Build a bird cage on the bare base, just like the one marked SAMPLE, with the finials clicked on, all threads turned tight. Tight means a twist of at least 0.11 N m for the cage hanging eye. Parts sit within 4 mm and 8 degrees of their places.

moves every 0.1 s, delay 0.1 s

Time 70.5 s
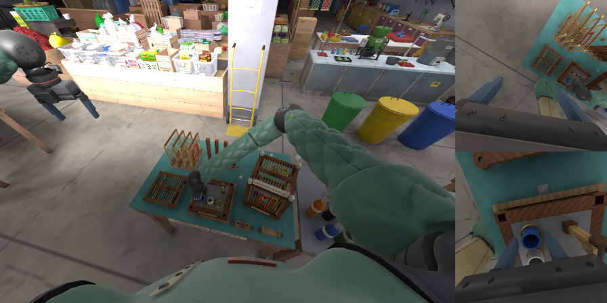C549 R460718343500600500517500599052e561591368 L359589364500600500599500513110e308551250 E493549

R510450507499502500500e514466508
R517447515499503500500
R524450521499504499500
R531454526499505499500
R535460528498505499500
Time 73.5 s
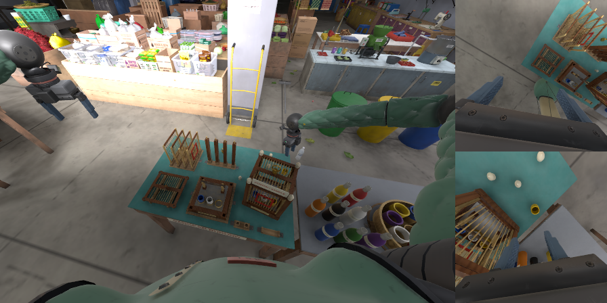C549 R595683400513598483575501566052e658558330 L358589364500600500599500513110e306551249 E493549

R513557498501501499500
R508557498
R505552499501501500500
R503539499
R502524499
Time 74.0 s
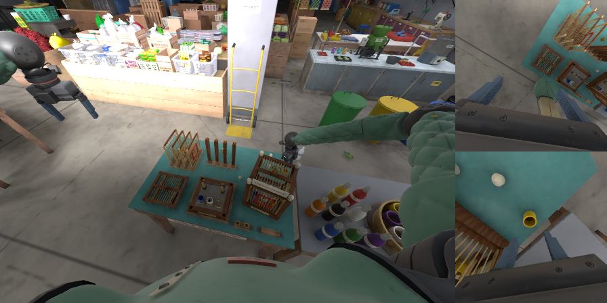C549 R601712399514597482576500565052e650573336 L358589364500600500599500513110e306551249 E493549

R500510499e488509509
hold
R500498499
hold
hold
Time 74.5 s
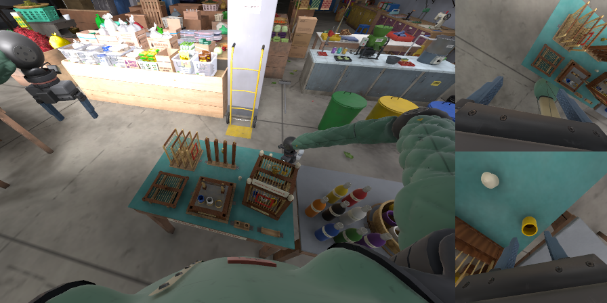C549 R601721399514598483577500564052e648576337 L358589364500600500599500513110e306551249 E493549

R501501499
R500509499
R499517500500499499500
R499521499
R500519499500500500500
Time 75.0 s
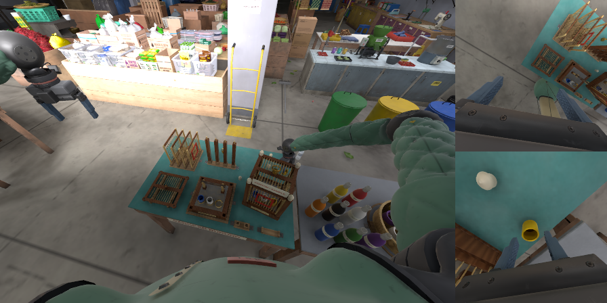C549 R601726400515597483576500565052e645579339 L358589364500600500599500513110e306551249 E493549

R501512499
hold
hold
hold
R500499499500500500460
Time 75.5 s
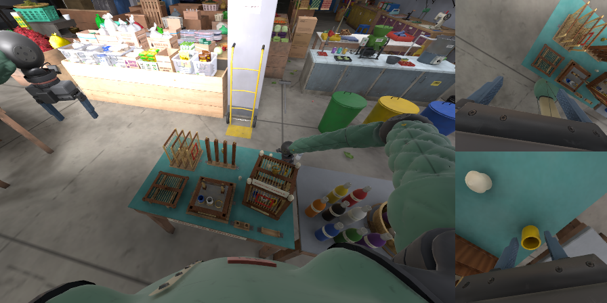C549 R601731399515597483576500565052e643583339 L358589364500600500599500513110e306551249 E493549

R500499499500500500460
R500499499500500500460
R501499499500500500464
hold
hold
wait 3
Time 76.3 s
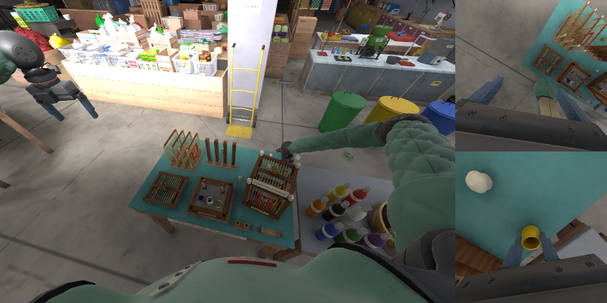C549 R601731399515597483576500565034e643583340 L358589364500600500599500513110e306551249 E493549

hold
R501493499
R500482499e505501495
R499467500e511495492
R498454500
R491444502500499500500
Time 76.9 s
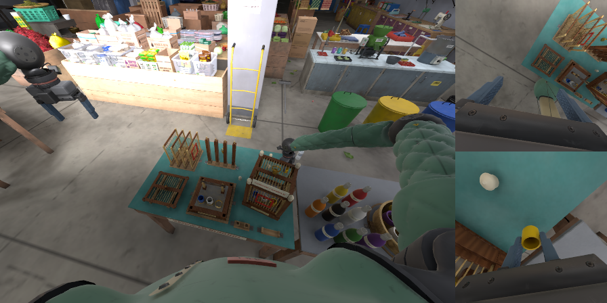C549 R600722399515597483576500565034e647581336 L358589364500600500599500513110e306551249 E493549

R485440504500498500500
R478444506499498500500
R471448508499498500500e492480511
R464454508499497500500e485482517
R458459509500496500500e480487520
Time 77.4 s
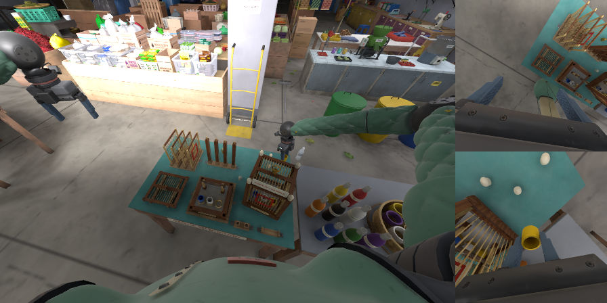C549 R589692403515597484574500567034e652567335 L358589364500600500599500513110e306551249 E493549

R452463509500496500500e475491523
R449469506500495500500e470493526
R445475503500494501500e466496528
R443481500500495501500e462498529
R442486497500494500500
